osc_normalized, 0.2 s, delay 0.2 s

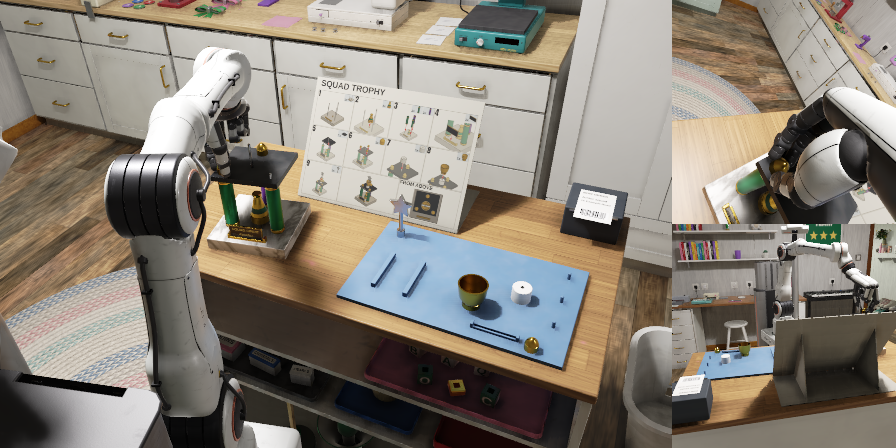R 627 160 975, 0 0 -100, 87 49 0, 13, tips 17 50 176, 35 82 178, 8 86 178, -14 59 80, -31 59 72. Base. Camera -438 -347 1650, 78 19 -59, 20 -98 -5

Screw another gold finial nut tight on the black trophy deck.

[0.000, 0.000, 0.000, 0.000, 0.000, 0.000, 0.74, -0.088, -0.237, 0.090, 0.026, 0.108, 0.035, 0.006, 0.139, 0.056, 0.000, 0.000, 0.000, 0.000, 0.000, 0.000, 0.000, 0.000, 0.000]
